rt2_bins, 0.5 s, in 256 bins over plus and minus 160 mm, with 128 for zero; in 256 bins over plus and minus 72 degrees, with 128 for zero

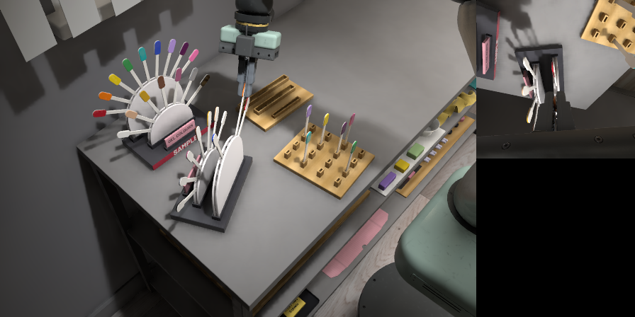R 517 226 195, -18 38 -91, -90 -45 -1, 3. Camera 21 716 793, 48 -44 -76, -71 -70 -4

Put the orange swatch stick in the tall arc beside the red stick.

0 125 135 121 128 128 128 255
